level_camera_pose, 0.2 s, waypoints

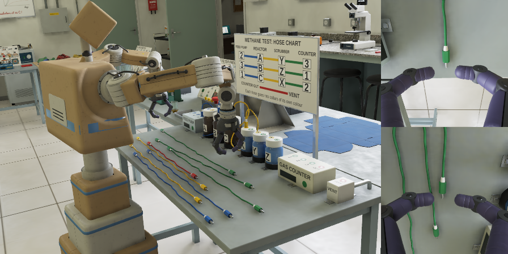R 110 549 1499, 0 100 6, 90 -2 44, 26, tips 0 -22 130, 0 21 130. L -188 549 2105, 3 100 -2, -89 2 -45, 26, tips 0 22 130, 0 -21 131. Base. Camera 629, -2 28 96, 100 7 0
R527637625500600506590498544026t500500500i500500500 L453637776503600498411502455026t500500500i500500500 B500500500

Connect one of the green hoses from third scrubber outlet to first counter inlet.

R528638622500600500590500544026 L453638776501600500410500457026
